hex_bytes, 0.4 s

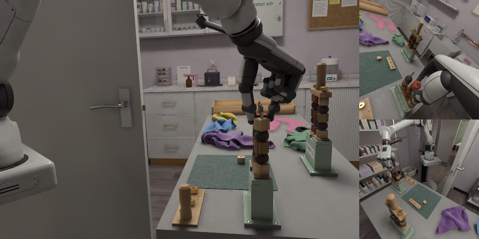R 186 141 696, -6 99 12, 91 0 42, 16, tips 21 40 176, 22 91 178, 9 64 89, -14 60 80, -31 60 72. Base. Camera 1187, -1 20 98, 100 5 0

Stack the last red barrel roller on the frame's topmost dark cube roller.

98C89F5837E48088C1DB98027E580280081E8028017DD82D8027EF81B8067E7835800800800
